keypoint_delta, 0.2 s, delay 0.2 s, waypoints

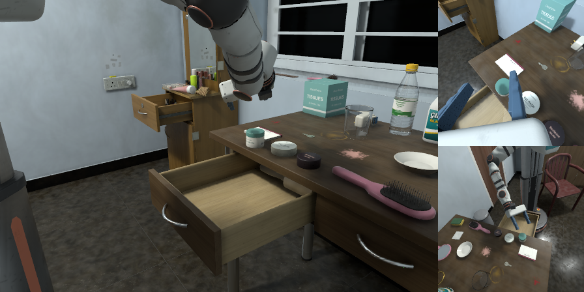R 116 185 864, 16 55 82, 96 -28 0, 84. Camera 1079, -1 36 93, 100 2 0

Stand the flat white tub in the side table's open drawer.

R524525483559512499545548409
